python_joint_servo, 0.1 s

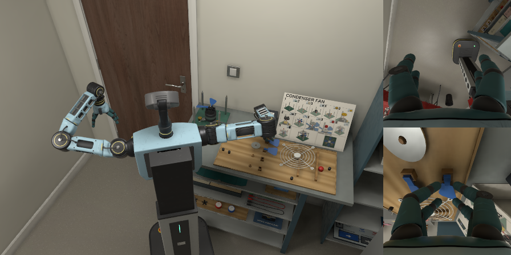R joints 55 108 -80 98 -104 74 -153, 251 -658 58, -20 -33 -92, 87 -50 0, 20, tips 19 -18 131, 19 18 131, -19 18 131, -19 -18 131. L joints 127 80 -93 121 -66 115 -44, 339 321 314, 0 0 -100, 0 -100 0, 112, tips 19 66 131, 19 -66 131, -19 -66 131, -19 66 131. Torso joints 734. Base. Camera -1017 34 1457, 72 -11 -69, -18 -98 -4
right.servo_j([0.956, 1.880, -1.403, 1.705, -1.823, 1.290, -2.669])
right.gripper.move(0.020)
right.move_thumb(0.019, -0.018, 0.131)
right.move_index(0.019, 0.018, 0.131)
right.move_middle(-0.019, 0.018, 0.131)
right.move_ring(-0.019, -0.018, 0.131)
left.servo_j([2.221, 1.392, -1.627, 2.111, -1.145, 2.001, -0.761])
left.gripper.move(0.112)
left.move_thumb(0.019, 0.066, 0.131)
left.move_index(0.019, -0.066, 0.131)
left.move_middle(-0.019, -0.066, 0.131)
left.move_ring(-0.019, 0.066, 0.131)
torso.move(0.734)
base.move(0.000, 0.000, 0.000)

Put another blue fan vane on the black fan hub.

right.servo_j([0.938, 1.857, -1.429, 1.690, -1.832, 1.250, -2.650])
left.servo_j([2.222, 1.393, -1.627, 2.112, -1.145, 2.001, -0.761])
